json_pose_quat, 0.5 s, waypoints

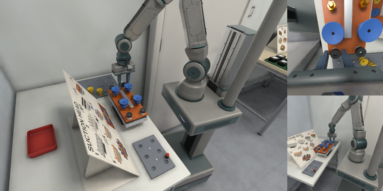R 413 -119 110, 0 0 -100, 99 17 0, 36. Base. Camera 586 590 621, -30 -72 -63, -94 33 7
{"arm": {"position": [0.413, -0.119, 0.110], "rotation": [0.001, -0.644, -0.765, 0.001], "gripper": 0.036}, "base": [0.000, 0.000, 0.000]}

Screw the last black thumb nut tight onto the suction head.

{"arm": {"rotation": [0.002, -0.509, -0.861, 0.001], "gripper": 0.000}}
